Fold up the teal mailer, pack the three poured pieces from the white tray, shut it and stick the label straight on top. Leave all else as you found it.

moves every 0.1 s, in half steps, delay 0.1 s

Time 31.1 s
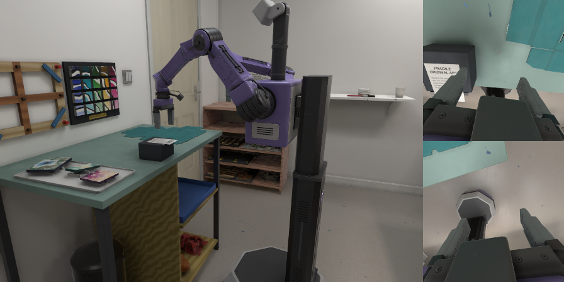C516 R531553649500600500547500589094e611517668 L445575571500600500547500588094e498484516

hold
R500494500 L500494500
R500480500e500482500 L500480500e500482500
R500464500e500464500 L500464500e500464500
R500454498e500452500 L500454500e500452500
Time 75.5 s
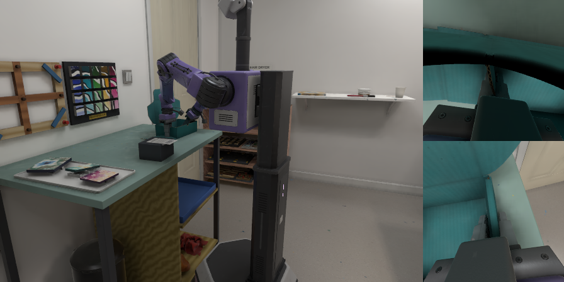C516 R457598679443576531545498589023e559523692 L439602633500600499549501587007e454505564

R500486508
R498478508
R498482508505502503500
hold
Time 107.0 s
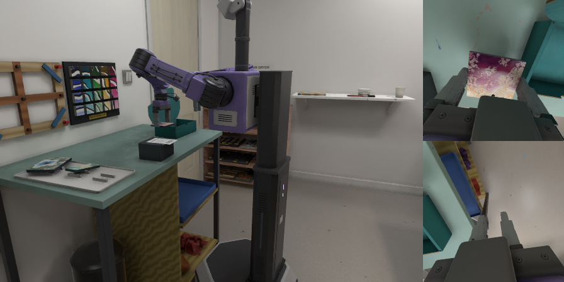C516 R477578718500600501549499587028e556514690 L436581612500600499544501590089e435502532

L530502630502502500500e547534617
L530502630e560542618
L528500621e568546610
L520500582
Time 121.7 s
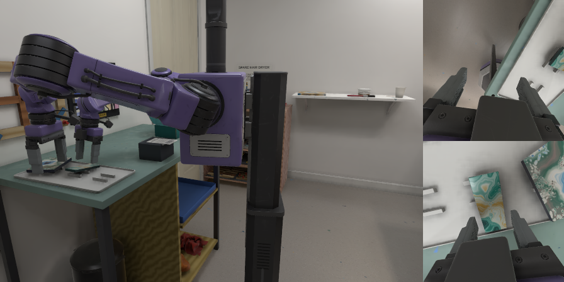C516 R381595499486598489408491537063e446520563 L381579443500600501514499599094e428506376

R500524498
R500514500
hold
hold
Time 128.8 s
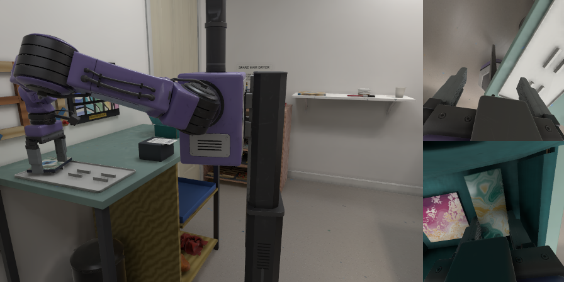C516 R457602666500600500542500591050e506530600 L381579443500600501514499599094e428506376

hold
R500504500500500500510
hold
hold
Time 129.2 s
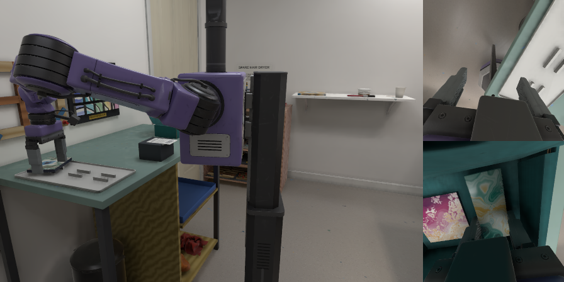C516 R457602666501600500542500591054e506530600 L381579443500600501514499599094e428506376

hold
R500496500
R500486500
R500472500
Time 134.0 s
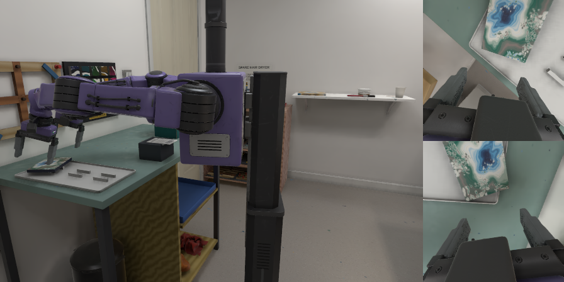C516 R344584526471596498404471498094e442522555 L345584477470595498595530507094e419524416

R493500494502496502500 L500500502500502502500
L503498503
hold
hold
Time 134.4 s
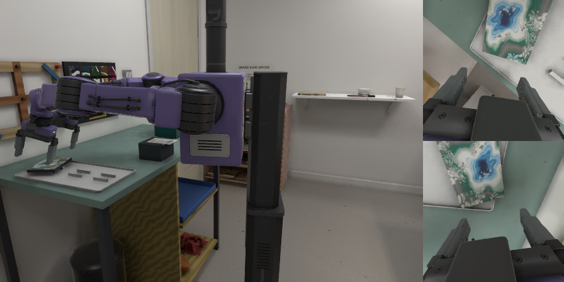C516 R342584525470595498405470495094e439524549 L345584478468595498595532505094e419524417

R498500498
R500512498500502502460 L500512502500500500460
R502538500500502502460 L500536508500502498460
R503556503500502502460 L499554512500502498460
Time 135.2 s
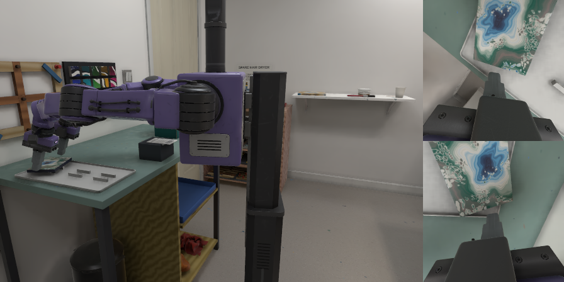C516 R343595525469595499405469497000e439528549 L344595479470595499595530504000e419529420

R500518500 L502520500
R498516498 L500516502
R500510492 L498510508
R501504486 L499502512
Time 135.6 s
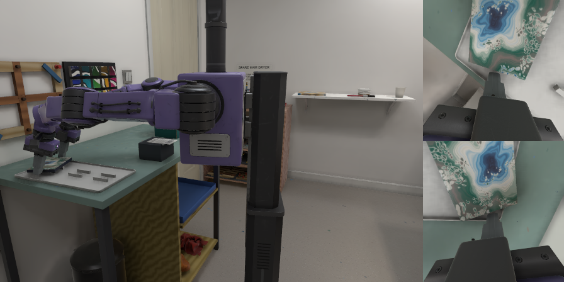C516 R343598524469595499405469497000e439530549 L344598480469595499595531504000e420531421

R502500484 L502500517
R501498486 L501498515
hold
hold
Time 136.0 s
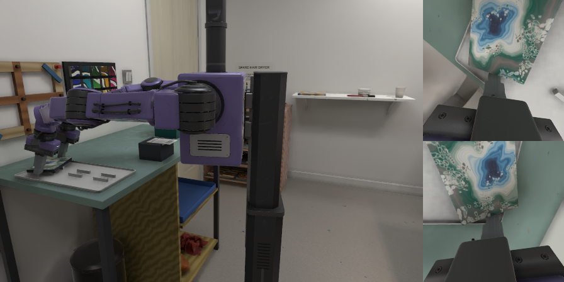C516 R343598523469595500405469497000e438530548 L344598481469595498595531504000e420532425

L504500509
hold
hold
R522470486e509482531 L523470507e494482470
R545442483e522460558 L546442504e486460444
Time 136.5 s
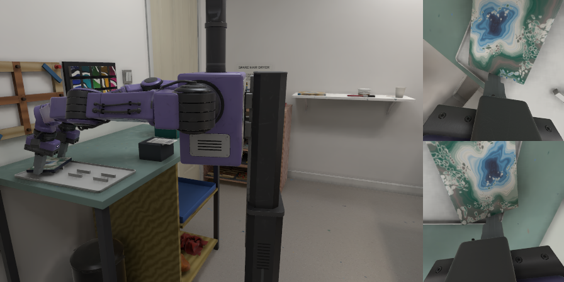C516 R343598523469595500405469497000e438530547 L344598481469595497595531504000e421532425

R570428479 L571428502
R587438477 L589438497
R596450474 L597448495
R596456474e546456562 L597456495e504450437
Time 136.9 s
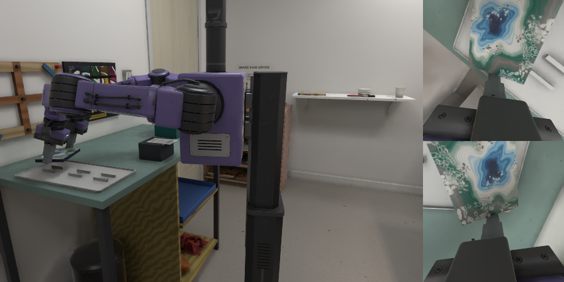C516 R355587521468595501405468497000e444520560 L357587479469595497595532504000e419523413

R598458475e547462556 L597458497e508456446
R598458475e546466549 L599458496e511458453
R600458475 L601456496e514454458
R600458475 L601456496e516454465
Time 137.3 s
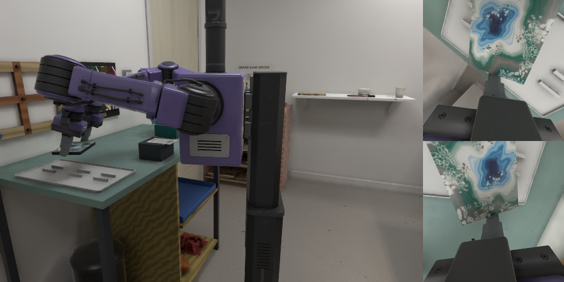C516 R373579519468595501405468497000e453512571 L374579477469595497595531504000e420513402

R600458475 L599456496e517456469
R594462476 L593460496e518460473
R564472480 L566472500
R532486485 L532486505
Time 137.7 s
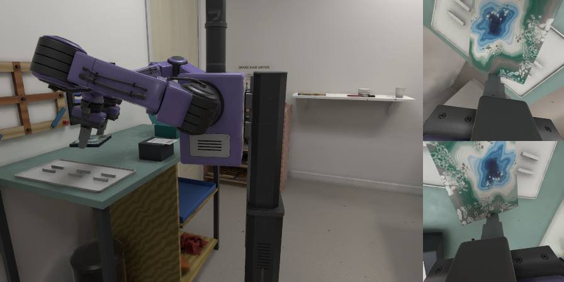C516 R390572516468595501405468497000e462506578 L392572474469595497595531504000e423505395

R509496488
hold
hold
hold
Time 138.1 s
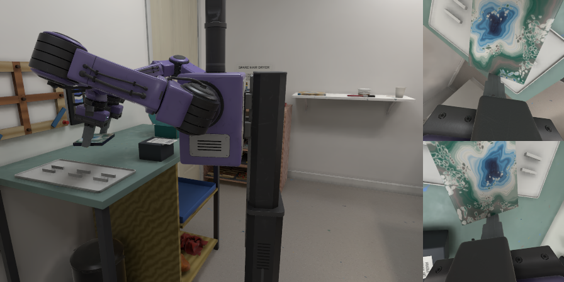C516 R392572516469595501405469497000e463505579 L393571474469595497595531504000e424503394

hold
B499500502
B498500505
B496500508
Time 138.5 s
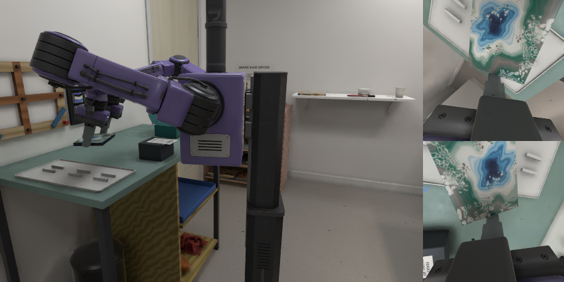C516 R392571516469595501405469497000e463505579 L394571474470595497595531504000e424503394

B495500510
B493500512
B493500514
B492500516
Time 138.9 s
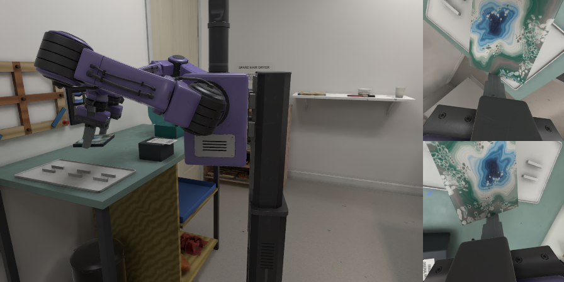C516 R393571512469595500405469494000e462505577 L396571470470595496595531507000e428503392

B492500517
B491500517
B491500517
B491500517
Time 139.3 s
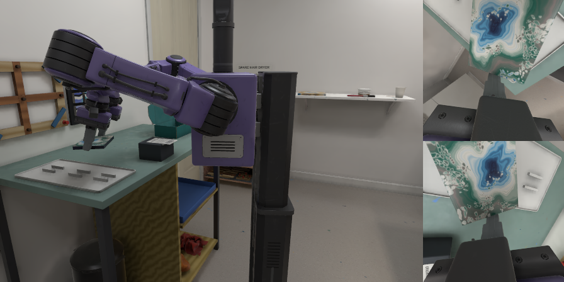C516 R394571505469595498406469489000e460505574 L399571463470595495594531512000e435503387

B492500516
B492500514
B493500513
B494500511
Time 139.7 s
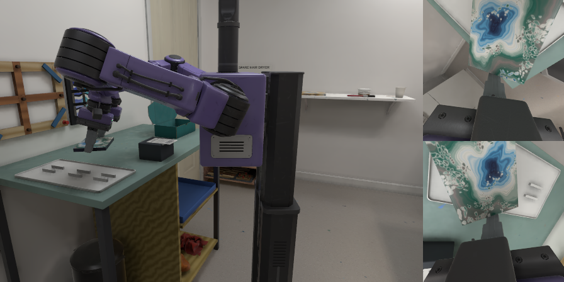C516 R396571499469595497406469485000e459505570 L403571458470595493594531516000e443503383

B496500509
B497500506
hold
B498500502
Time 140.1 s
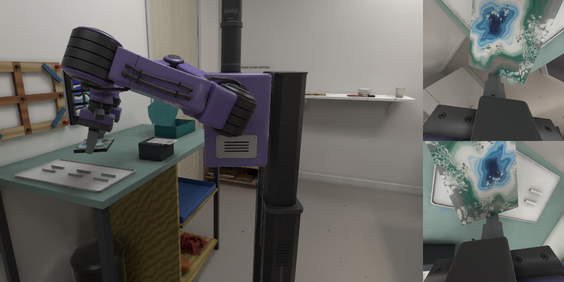C516 R397571496469595496407469483000e458505569 L405571455470595493593531519000e447503380

B497500505
B494500512
B490500520
L503496507 B486500527
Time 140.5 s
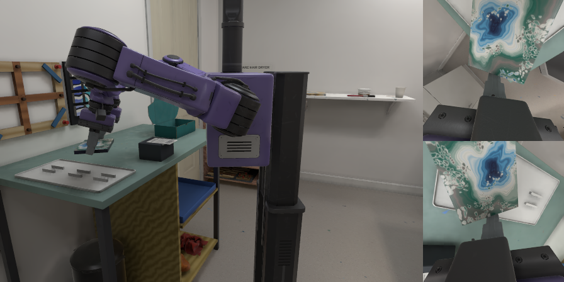C516 R398572493469595495407469480000e457505567 L407571452471595492593530521000e450503379

R507496485 B482499534
B479499541
R507498487 L503496507 B476499546
R507498487 B473499551
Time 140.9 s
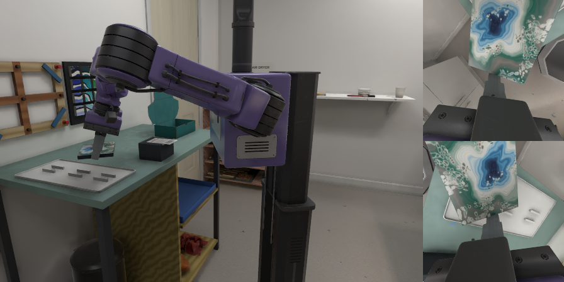C516 R403571479470595492410469471000e455505560 L417571439472595489590531531000e465503372

B470498558
B467498563
B465498567
B463498570
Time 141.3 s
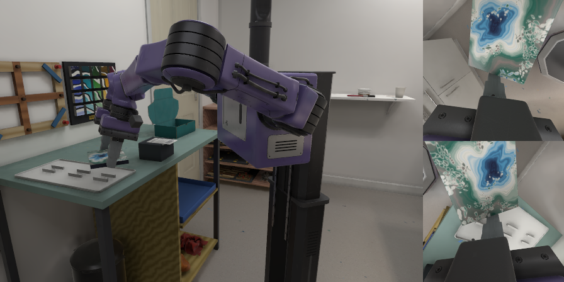C516 R416572458472595487416469455000e452505547 L435571421474595484584530546000e494503364

B461497575
R508498492497496497500 B459497578
B457497581
R512496492 L498496508 B456497582
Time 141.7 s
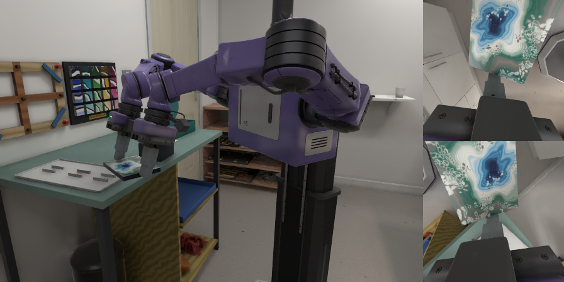C516 R436572435476595481429469437000e452505531 L464571403478595479571530563000e533503361

L498496510 B455496585
B455496586
B455496585
B455496584
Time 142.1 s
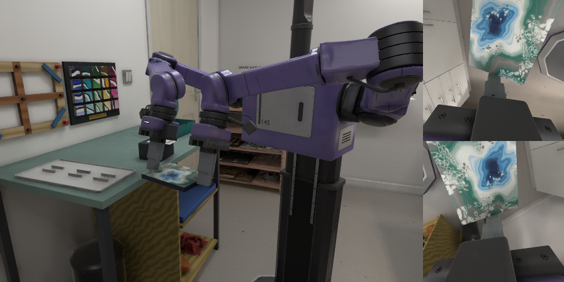C516 R466571415482595475447469421000e456505512 L501571392484595474553531579000e578503368

B456496584
B456496582
B457496580
R511498498 B458496578
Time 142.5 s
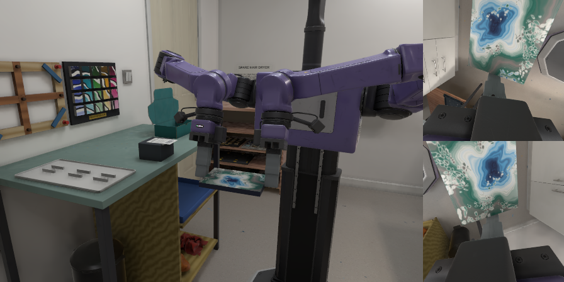C516 R499571403488595471469469410000e465505494 L538571390491595471531531590000e619503386

B460496575
B462497570
B464497566
B467497563
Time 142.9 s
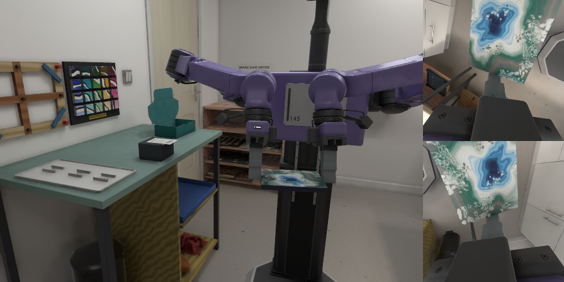C516 R530571401495595469489469405000e477505481 L571571396498595469510531595000e651503411

B469497559
L489498502 B472498551
R510498502 B475498545
B478498540
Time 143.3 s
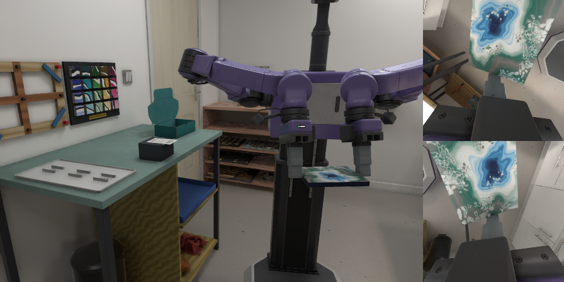C516 R553571403500595469506469405000e488505473 L595571406503595470494531595000e672503435

R508500502 B481498535
B485499527
B489499520
R508500502501500496500 L488498499 B492499515
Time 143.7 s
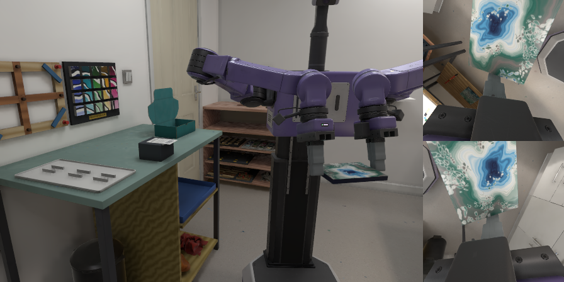C516 R566571407504595469515469406000e495505469 L608571413506595470484531594000e683503452

L486498499 B496499509
R507498504 B498499502
B495499495
B489499487
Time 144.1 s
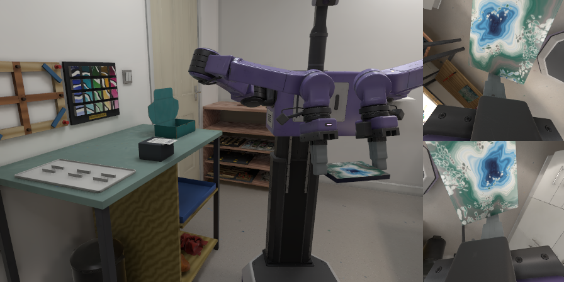C516 R568572408504595469516469406000e496505469 L609571415507595470483531594000e684503456

B482499474
B475500461
R508494510 L488494508 B469501450
L487496505 B464501440
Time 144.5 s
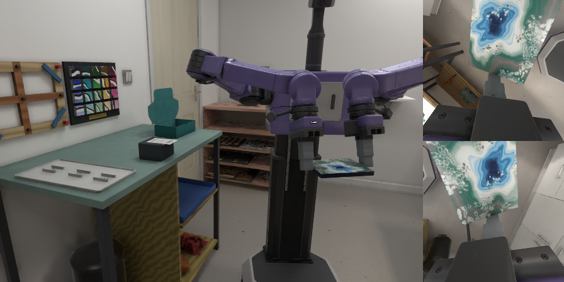C516 R561572418502595469511469405000e493505481 L602571423505595470488530595000e681503459

R507498506 B459502433
L489496504499502504500 B453503425
B449504419
B446505416
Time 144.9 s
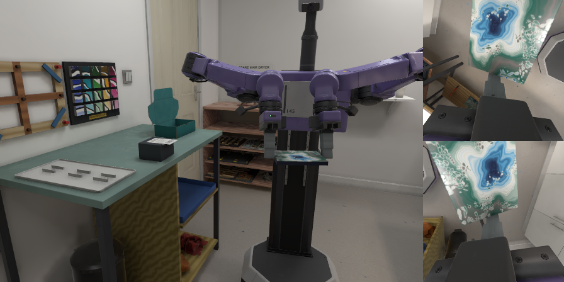C516 R541572446497595469494469405000e486505517 L583572443500595470505530595000e667503465

B443506414
R514496503 B440506413
B439507413
B438507412
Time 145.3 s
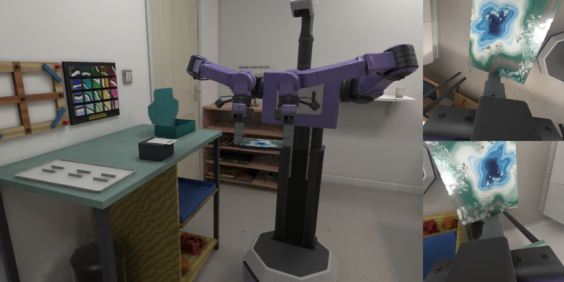C516 R522572488489595471471469409000e487505569 L562571475493595470528530591000e650503475

B438507414
R513498497 B439507418
B441507421
B443506425
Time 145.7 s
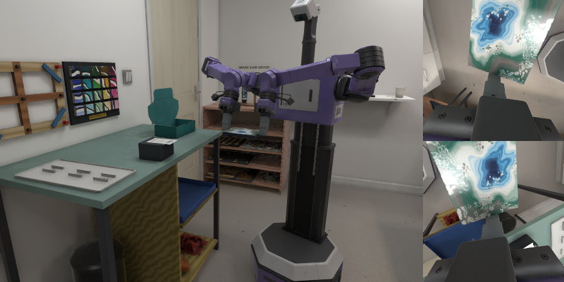C516 R515571537482595474449469420000e502505625 L550571515485595473551531580000e635503492

B445506431
B449505435
B453505441
B458504447
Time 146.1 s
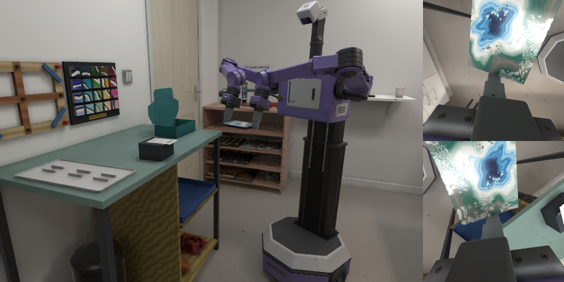C516 R520571579477595479433469433000e526505668 L549571549479595477567531568000e626503509

L495500503 B463503454
R509500488 B469503463
B475502471
B481502481
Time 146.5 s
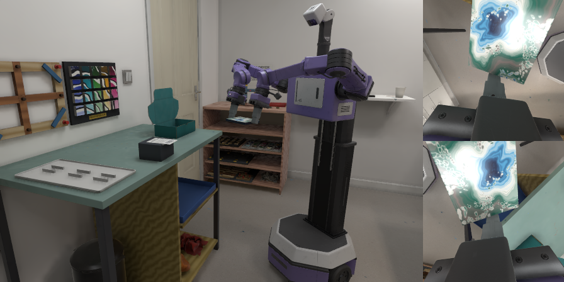C516 R527571606474595483423469444000e549505695 L552571572476595481576531557000e623503522

R507500487 L495498503 B488502489
R507500485 B495502496
B500502499
B502502496
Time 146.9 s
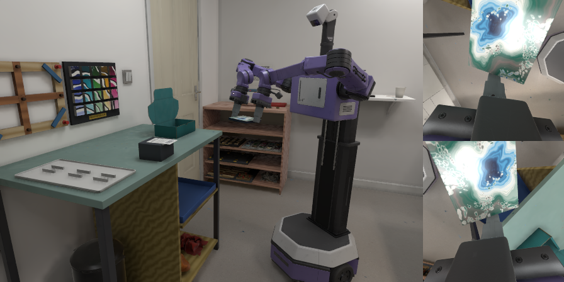C516 R531571611474595483422469446000e557505702 L555571576476595481578531555000e623503526

B504502492
B505502489
B506502487
B507502485
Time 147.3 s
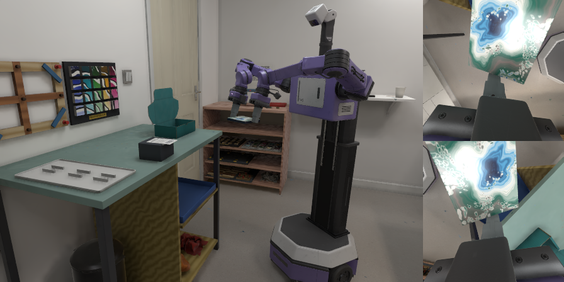C516 R529572611473595484421469447000e556505702 L553571577476595482578531554000e622503525

B509501484
B510501483
R508498492 B511501482
B511501481
